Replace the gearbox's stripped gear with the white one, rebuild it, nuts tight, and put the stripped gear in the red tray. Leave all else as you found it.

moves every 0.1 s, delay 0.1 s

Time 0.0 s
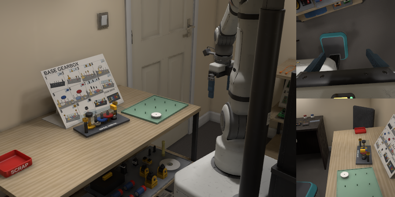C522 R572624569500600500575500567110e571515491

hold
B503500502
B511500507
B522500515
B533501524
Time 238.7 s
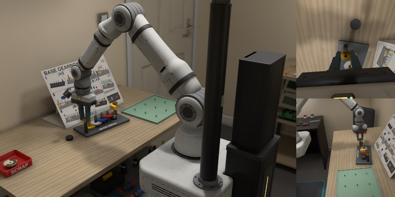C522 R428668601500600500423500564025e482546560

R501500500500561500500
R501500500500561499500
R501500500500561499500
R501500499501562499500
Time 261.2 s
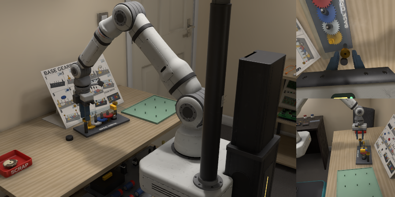C522 R428665601500600500560500420035e483545559

R480498490500497500500
R470515484500495500500
R465526481500494500500
R468532483500494500500
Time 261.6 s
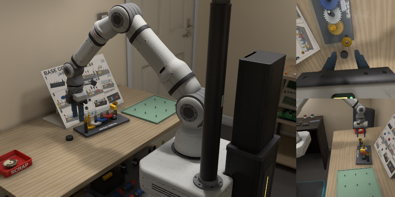C522 R419666597500600500564500423049e480547557

R475535487500496501500
R485530492500498501500
R494518497
R499508499
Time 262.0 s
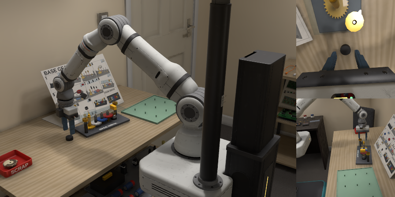C522 R410678592500600500568500426049e470557557

hold
hold
hold
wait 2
R500510500
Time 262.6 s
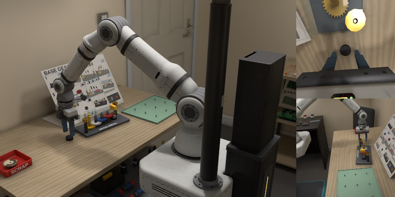C522 R410680592500600500568500426049e469558557

R500518500
R500518500
R500510500
R500504500
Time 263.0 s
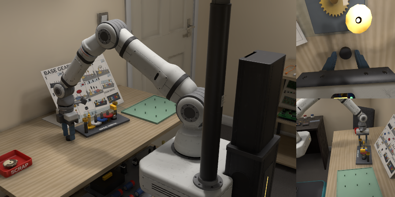C522 R410685592500600500568500426049e467561558

hold
hold
R501499500500499500460
R501499500500499500460
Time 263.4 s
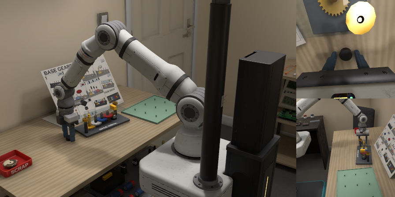C522 R410686592500600500568500426049e467562559

R500500500500500500460
R500500500500500500460
R500500500500500500466
hold
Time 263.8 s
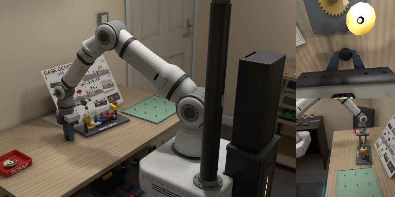C522 R410686592500600500568500427034e467562559

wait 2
R500489500
R500477500
R500466500
R502463501
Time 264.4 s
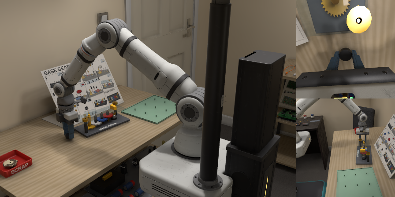C522 R410682592500600500568500427033e468559558

R508462509
R517463518
R525467527
R530472533
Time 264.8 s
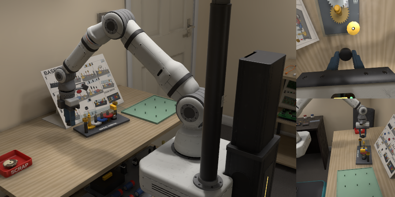C522 R413667596500600500568500427033e475551557

R532474535
R532476534
R530485532
R527499528
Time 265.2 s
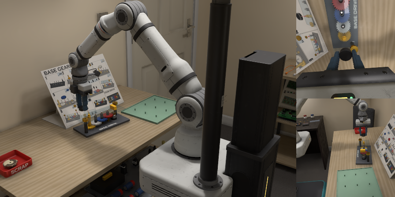C522 R426655610499600500568500427033e485544561

R516516518
R506527506
R500521500
hold
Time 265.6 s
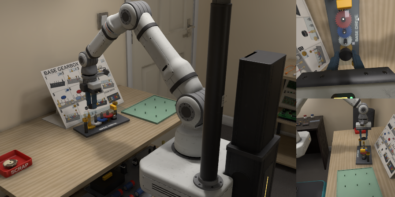C522 R433660617500600500568500427033e488546566

hold
hold
R500500500
R497502497
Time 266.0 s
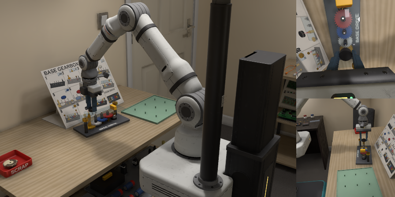C522 R433662617500600500568500427033e487547566

R491504490
R489506488
R494505493
R499505499
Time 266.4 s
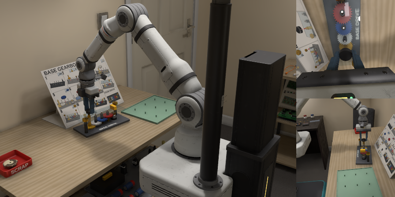C522 R430664614500600500568500427033e485548565

R500507500
R500506500
R500504500
hold
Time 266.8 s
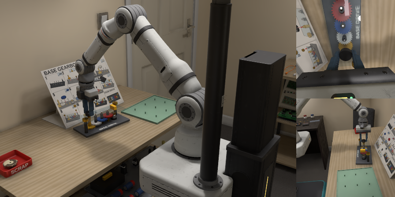C522 R430666614500600500568500427033e484549566

hold
R500503500
R500506500
R500508500
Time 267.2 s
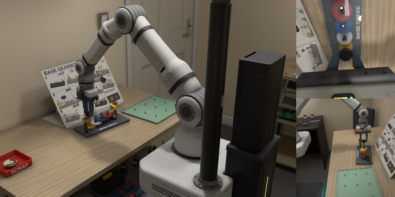C522 R430667614500600500568500427033e484549566

R500509500
R500510500
R500508500
R500505500
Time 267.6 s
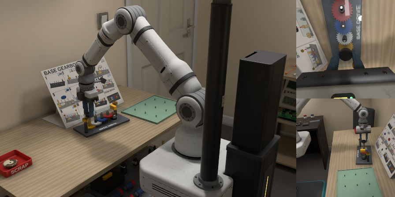C522 R430667614500600500568500427033e483550566

R500501500
R500498500
R500494500
hold
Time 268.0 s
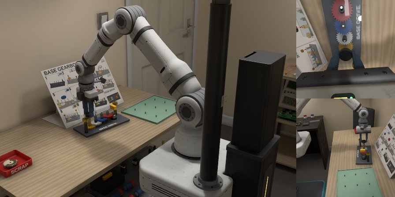C522 R430667614500600500568500427033e484550566

hold
R500497500
hold
R500498500
R500500500
R500503500
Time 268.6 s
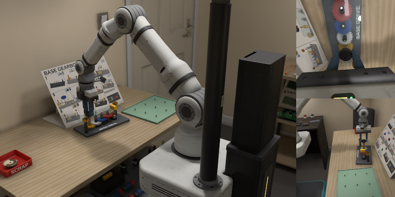C522 R430666614500600500568500427033e484549566

hold
hold
R500501500
hold
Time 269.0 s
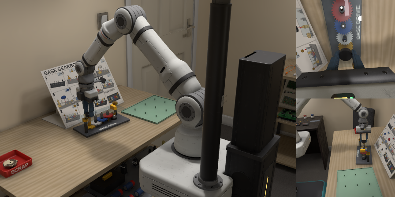C522 R430667614500600500568500427033e484550566

hold
hold
R500500500500500500515
hold
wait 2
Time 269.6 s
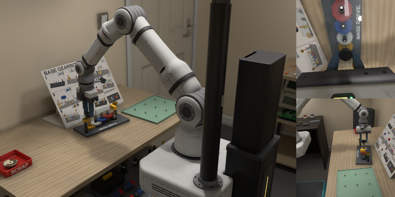C522 R430667614500600500568500427038e483550566

hold
hold
R501494500
R501485500
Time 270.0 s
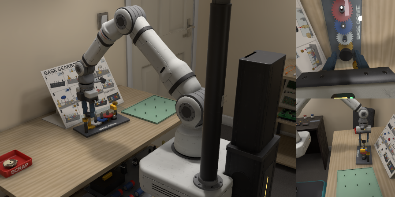C522 R430667614500600500568500427048e483550566

R500472500500500500532
R499459500
R500451500
R500449500
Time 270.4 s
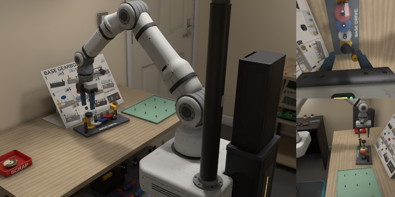C522 R430654614500600500568500427063e487545563

R500457500
R500469500
R500482499
hold
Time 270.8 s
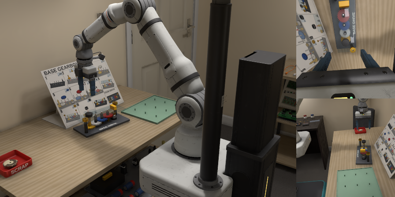C522 R430638614500600500568500427080e492539559

hold
hold
hold
hold
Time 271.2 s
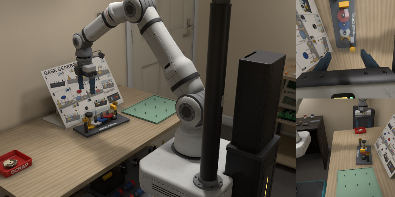C522 R430637614500600500568500427080e492538558

hold
hold
hold
hold
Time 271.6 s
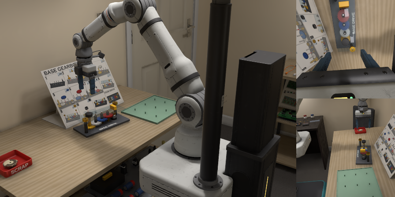C522 R430637614500600500568500427080e492538558

hold
hold
hold
hold
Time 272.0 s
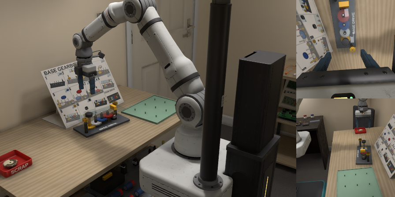C522 R430637614500600500568500427080e492538558

done
